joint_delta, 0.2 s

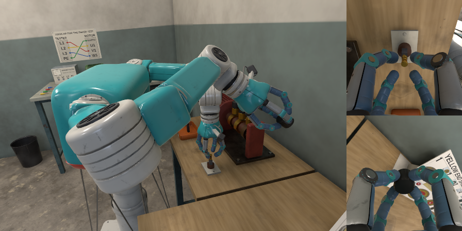R joints 87 82 -59 125 -118 77 -36, 534 -293 275, 79 -3 -62, 14 -97 22, 23, tips 0 -17 121, 17 0 122, 0 19 122, -19 0 122. L joints 97 3 -73 75 -92 90 -29, 381 -123 71, 1 0 -100, -48 -88 0, 28, tips 0 20 123, 20 0 123, 0 -21 123, -20 0 123. Torso joints 338. Base. Camera 320 -767 505, -8 91 -40, 100 6 -8

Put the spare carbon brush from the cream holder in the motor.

R500500500500500500500484t499513493i480502489m495473483r529502481 L492496492498494492500501t500500500i500500500m500499500r500500500 B500500500
